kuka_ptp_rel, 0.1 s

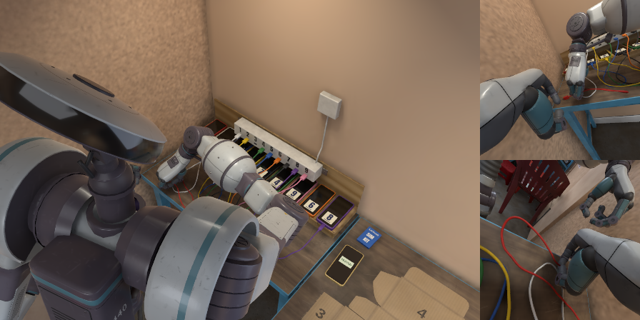R joints 58 4 -71 75 82 -72 -91, 525 276 14, 15 23 -96, -81 58 1, 0, tips 24 50 132, 28 63 134, 9 56 79. L joints -23 14 21 138 31 -53 1, 403 341 99, 32 -11 -94, -95 -7 -32, 4, tips 24 -40 133, 26 -76 135, 9 -54 93. Torso joints 553. Base. Camera -256 -379 1177, 62 29 -72, 41 -91 -1

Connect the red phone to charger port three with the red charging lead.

L: GRIP(4.0)
